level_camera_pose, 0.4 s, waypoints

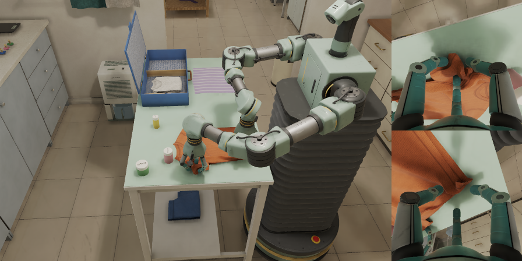R 201 961 963, 0 100 0, 47 0 -89, 59, tips 0 -38 147, 33 19 147, -33 19 147. L -9 994 897, 0 100 0, -95 0 -32, 40, tips 0 28 146, 24 -14 146, -24 -14 147. Base. Camera 1855, 0 66 75, 100 1 0
R550740491500600500547500411059t500500500i500500500m500500500 L498748474500600500405500468040t500500500i500500500m500500500 B500500500

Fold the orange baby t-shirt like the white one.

R550740491500600500547500412059m500500501 L498749472500600500408500460040t500501500i501499500 B500500499
